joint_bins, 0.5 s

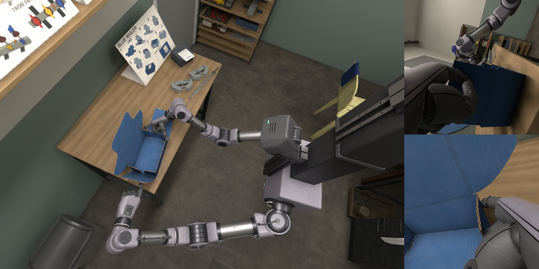R joints 54 -8 74 30 -90 44, 701 -48 879, -12 80 -58, 96 -5 -26, 96, tips 25 -34 112, 29 136 105, 5 40 64, -11 38 58, -27 36 54. L joints 68 23 49 88 -101 -101, 694 271 931, 50 -55 -66, 33 83 -44, 0, tips 33 -78 94, 26 -110 122, 5 -40 64, -11 -38 58, -27 -36 55. Torso joints 218. Base. Camera 429 355 1940, 3 -43 -90, -96 -27 10

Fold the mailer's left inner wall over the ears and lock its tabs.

128 128 129 128 128 128 235 128 130 129 128 128 128 128 128 128 128 128 128 128 128 128 127 114 137 126 137 162 0 128 128 128 128 128 128 128 128 128 128 128 128 128 128 128 128 128 128 128
